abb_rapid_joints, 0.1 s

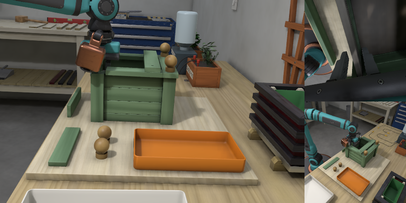R joints -21 -12 111 0 81 115, 499 171 120, 0 0 -100, 100 -6 0, 30. Camera 542 -795 396, 12 94 -33, 99 -10 6
MoveAbsJ [-21.2,-12.1,110.6,0.2,81.5,114.6], vmax, fine, tool0;
g_MoveTo 30.0;

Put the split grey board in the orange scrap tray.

MoveAbsJ [-21.4,-12.2,110.7,-0.2,81.4,114.8], vmax, fine, tool0;
g_MoveTo 3.0;
